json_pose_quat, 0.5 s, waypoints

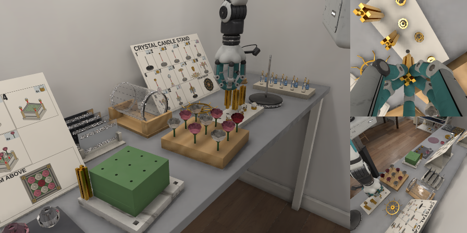R 416 -295 131, 0 0 -100, 30 95 0, 13, tips 0 -16 145, 14 -4 145, 7 12 144, -7 12 144, -14 -4 144. Base. Camera 214 624 431, 38 -83 -41, -91 -40 -3
{"arm": {"position": [0.416, -0.295, 0.131], "rotation": [0.001, 0.150, 0.989, 0.000], "gripper": 0.013, "thumb": [0.000, -0.016, 0.145], "index": [0.014, -0.004, 0.145], "middle": [0.007, 0.012, 0.144], "ring": [-0.007, 0.012, 0.144], "little": [-0.014, -0.004, 0.144]}, "base": [0.000, 0.000, 0.000]}

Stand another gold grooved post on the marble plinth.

{"arm": {"position": [0.424, -0.182, 0.192], "rotation": [0.001, 0.138, 0.990, -0.001], "gripper": 0.000, "thumb": [0.000, 0.006, 0.130], "index": [-0.013, 0.003, 0.124], "middle": [-0.004, -0.011, 0.127], "ring": [0.006, -0.012, 0.125], "little": [0.012, 0.001, 0.126]}}
